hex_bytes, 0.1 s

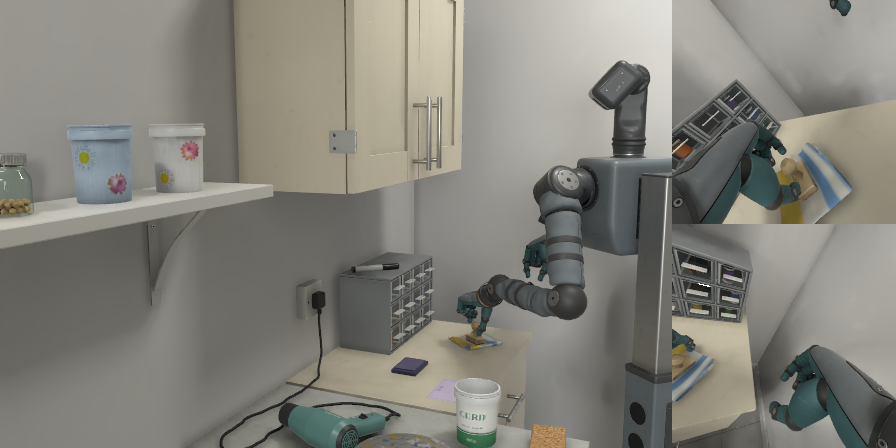R 570 448 1935, -16 98 -8, -47 0 89, 20, tips 15 23 124, 15 71 126, 6 43 75, -10 40 66, -21 39 60. L 381 567 1841, -9 94 32, 25 34 -91, 29, tips 15 -16 124, 15 -77 126, 6 -44 74, -10 -40 66, -21 -40 59. Camera 621, 0 15 99, 100 1 0

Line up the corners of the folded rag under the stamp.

800800800800800800CBF8008008008008008008008008008008008008008008007F97F378A800800800B46800800800800800800800800800800800800800800800
